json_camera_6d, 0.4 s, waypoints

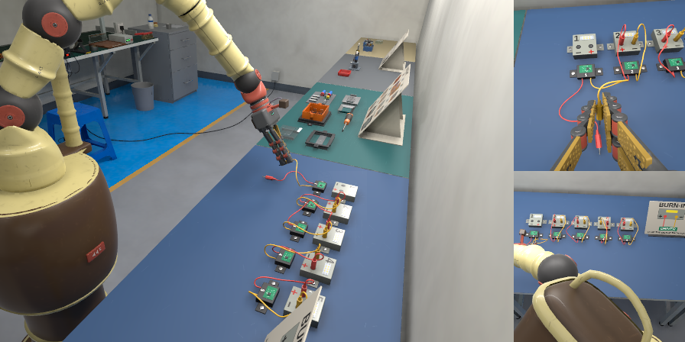R 97 -45 1153, 45 86 23, -42 43 -80, 11. Base. Camera 639, 5 -86 -50
{"arm": {"position": [0.097, -0.045, 1.153], "rotation": [0.789, -0.269, -0.553, -0.416, 0.429, -0.802], "gripper": 0.011}, "base": [0.000, 0.000, 0.000]}

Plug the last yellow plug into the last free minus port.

{"arm": {"position": [0.194, -0.040, 1.144], "rotation": [0.478, -0.660, -0.579, -0.390, 0.431, -0.814], "gripper": 0.000}, "base": [0.000, 0.000, 0.000]}
